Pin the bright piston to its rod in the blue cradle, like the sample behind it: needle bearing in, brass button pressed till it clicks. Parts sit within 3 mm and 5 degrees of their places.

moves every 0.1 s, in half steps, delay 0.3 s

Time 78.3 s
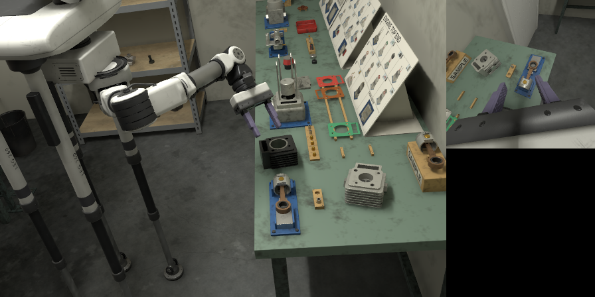C536 R506683514535570438413500450060e428634481

done
